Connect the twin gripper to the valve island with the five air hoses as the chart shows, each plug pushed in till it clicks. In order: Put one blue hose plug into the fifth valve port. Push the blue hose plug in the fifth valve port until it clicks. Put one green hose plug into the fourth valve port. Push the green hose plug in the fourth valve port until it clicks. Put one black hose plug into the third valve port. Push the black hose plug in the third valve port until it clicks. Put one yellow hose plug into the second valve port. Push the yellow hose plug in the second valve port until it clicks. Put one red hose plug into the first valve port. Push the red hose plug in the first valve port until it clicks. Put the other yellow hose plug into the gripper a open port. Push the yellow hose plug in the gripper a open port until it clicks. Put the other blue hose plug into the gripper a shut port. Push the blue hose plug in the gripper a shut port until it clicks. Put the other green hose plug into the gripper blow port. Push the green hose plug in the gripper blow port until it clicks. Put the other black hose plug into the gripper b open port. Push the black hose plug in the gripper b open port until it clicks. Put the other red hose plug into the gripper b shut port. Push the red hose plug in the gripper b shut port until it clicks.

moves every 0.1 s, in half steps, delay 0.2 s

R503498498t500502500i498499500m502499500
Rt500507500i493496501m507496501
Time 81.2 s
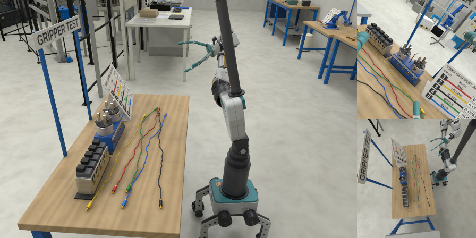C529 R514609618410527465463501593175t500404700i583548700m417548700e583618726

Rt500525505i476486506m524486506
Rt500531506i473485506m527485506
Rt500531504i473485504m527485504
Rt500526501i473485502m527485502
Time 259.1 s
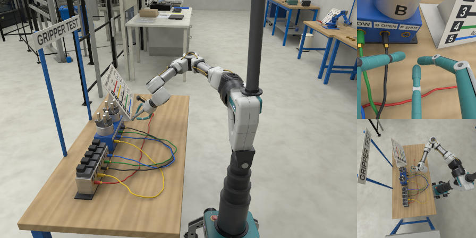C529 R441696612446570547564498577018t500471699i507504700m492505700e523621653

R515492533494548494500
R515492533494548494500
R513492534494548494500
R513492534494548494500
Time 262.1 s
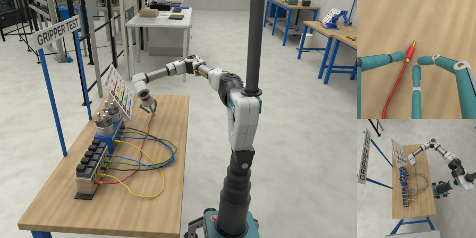C529 R462712658517581557598493481018t500471699i507504700m492505700e526627655

R504526502
R503516498
hold
R502504499t500500501m497500501
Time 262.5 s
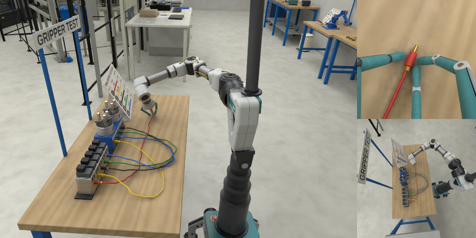C529 R463719662516581557598493482017t500471699i507504700m493504699e527629656

Rm495500502
Rm494500502
Rt500499501m493499502
Rt500505500i495498500m503497500
hold
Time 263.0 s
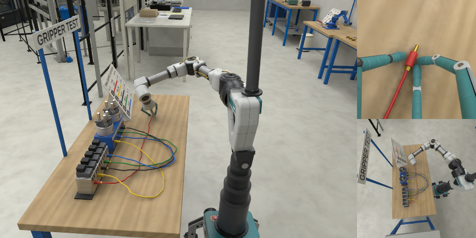C529 R463720662516580557598494482017t500472700i507504700m494505699e527629656

Rt500506500i495497500
Rt500506500m503498500
hold
Rt500506500i497499499
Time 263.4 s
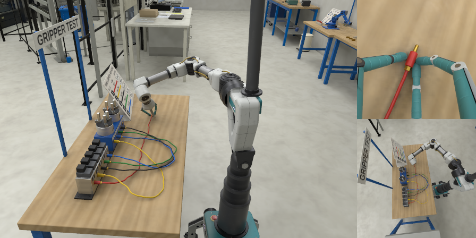C529 R462720662515581557598494482011t500475700i505502701m495503700e527629656

Rt500509497i487494494m510494495
Rt500526490i467482481m530483482
Rt500540482i450473465m547473466
Rt500544479i446470458m552470460
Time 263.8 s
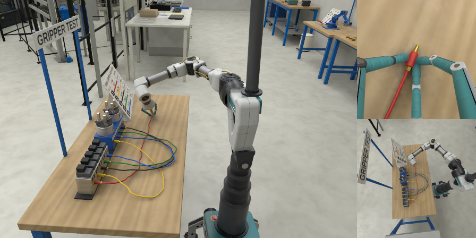C529 R462720662515581557598494482008t500478699i505501700m496502699e527629656

Rt500542480
Rt500541481
Rt500540482
hold
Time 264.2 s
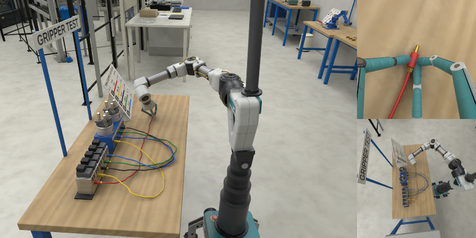C529 R462720662516581557598493482004t500482697i504502700m498503699e527629656

hold
R505484497500498500500
R505466497500496500500
R502434496500492500500t500537484i449471462m548471464e521478510
R502412492500488500500t500530489i457475471m540475473
R498410482500480500500t500527490i459477474m538477476
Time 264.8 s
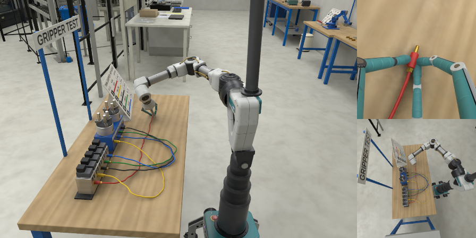C529 R463718662515581557598493483004t500482697i504502700m498503699e528629656

R494424473500472500500t500528490
R490450463502464499500
R489472455502458499500
R486488447500454500500
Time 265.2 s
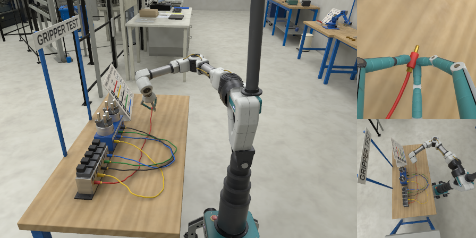C529 R462705660509581558600494494005t500482697i504502700m497503699e532625658

R484494443500452500500
R481498443501452502500
R480498441501452502500
R480498441500452500500
